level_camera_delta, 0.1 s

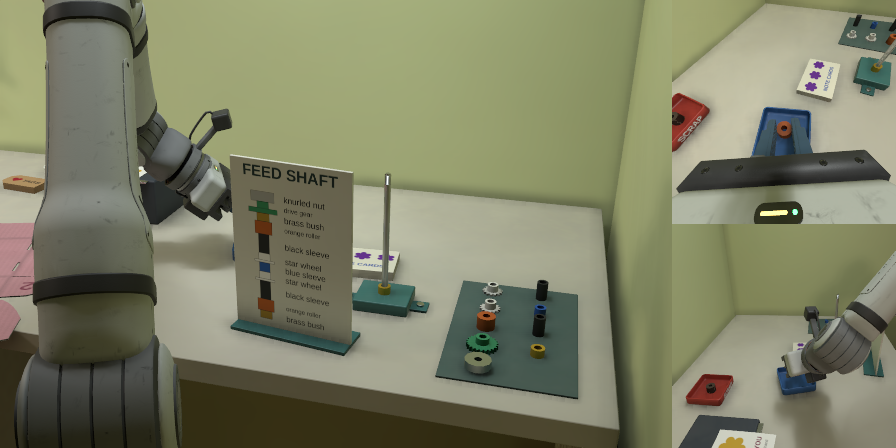R -101 436 1056, 75 64 18, 23 1 -97, 20. Camera 483, 0 38 92, 100 0 0

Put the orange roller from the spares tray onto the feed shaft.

R522466478500518500495
